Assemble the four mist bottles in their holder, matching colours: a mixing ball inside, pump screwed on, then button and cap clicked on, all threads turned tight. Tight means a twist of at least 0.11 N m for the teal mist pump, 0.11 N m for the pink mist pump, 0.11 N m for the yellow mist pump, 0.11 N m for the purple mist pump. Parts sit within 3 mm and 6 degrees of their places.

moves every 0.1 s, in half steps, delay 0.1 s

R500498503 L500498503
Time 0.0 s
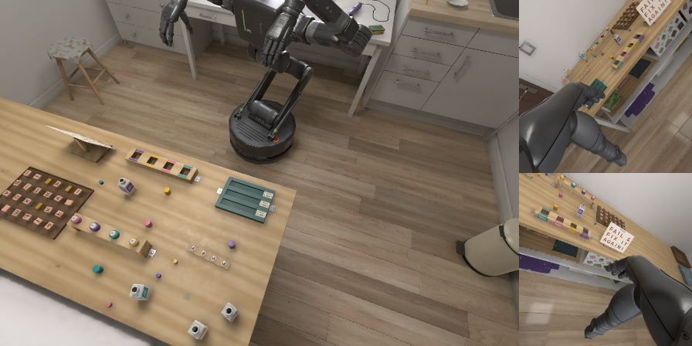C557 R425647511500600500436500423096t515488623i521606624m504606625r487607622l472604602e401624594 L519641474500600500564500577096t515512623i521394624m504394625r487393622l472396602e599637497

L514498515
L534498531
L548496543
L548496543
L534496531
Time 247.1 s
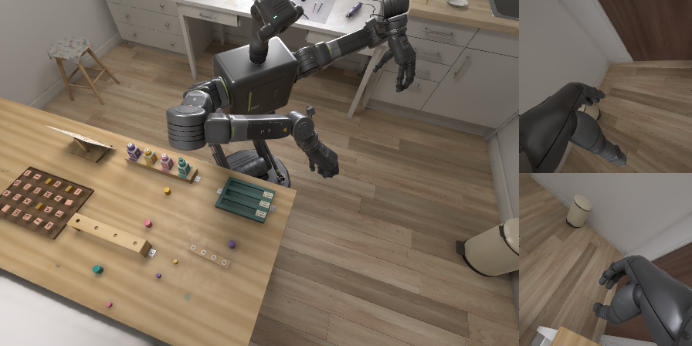C557 R558682373500600499595500468032t515523624i524570625m506571625r490540565l478539559e456620363 L617640442500600500451500587096t515512623i521394624m504394625r487393622l472396602e627642519

R380518432496556498500e403506510
R381520430497554500500e408516512
R382518429497554500500e409522513
R380520426497554500500e413530515
R383518423496554498500e417536517
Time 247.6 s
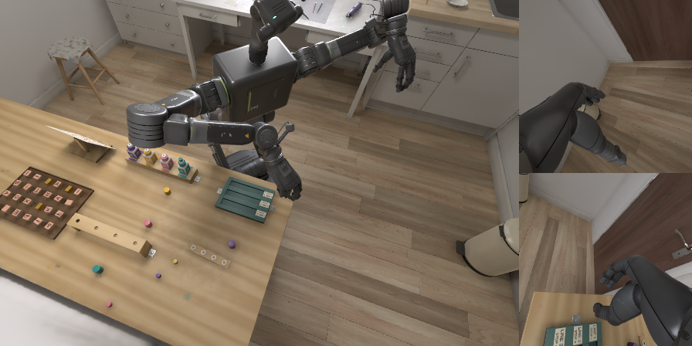C557 R526687354500600497566497425033t515523624i524571625m506571625r490540565l478539559e432622365 L617641442500600500450500587096t515512623i521394624m504394625r487393622l472396602e627642519

R383520423496554498500e417556514
R380520429497554497500
R378520433497554497500
R376520437496554498500e428562528
R376520437496556498500
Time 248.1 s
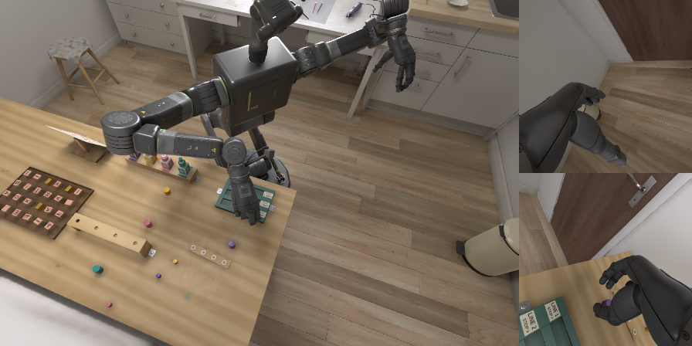C557 R496692336502600494525494403033t515523624i524571625m506571625r490540565l478539559e410635371 L617640442500600500451500587096t515512623i521394624m504394625r487393622l472396602e627642519

R377520434497556497500
R380520432497554497500 L500498500
R381520430497554497500
R381518430496554496500
R382518432496554496500
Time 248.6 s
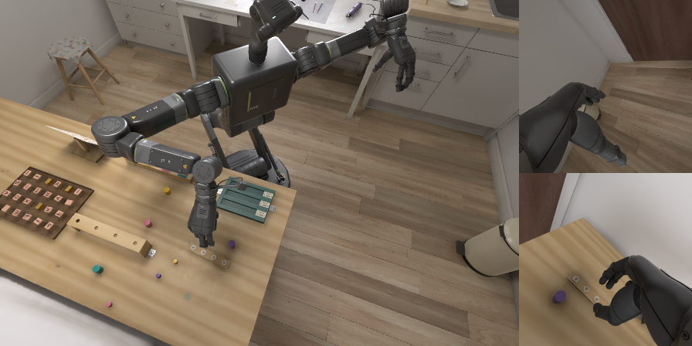C557 R466698319501600491478491403033t515523624i524571625m506571625r490540565l478539559e397648378 L617640442500600500451500587096t515512623i521394624m504394625r487393622l472396602e627642519

R381520430497554494500
R382520432497554494500
R381520430497554494500
R381518430496556496500
R381518430496556496500e513494482
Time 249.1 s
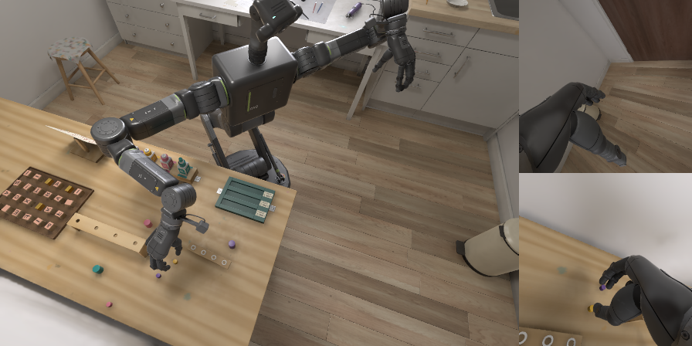C557 R436703302502599489436492423033t515523624i524571625m506571625r490540565l478539559e393653382 L617640442500600500451500587096t515512623i521394624m504394625r487393622l472396602e627642519

R384518430496554493500e521488475
R385520432496552493500e531486469
R389524433496552493500e544494462
R398530439497548494500e551504455
R430536456496534496500e544510462
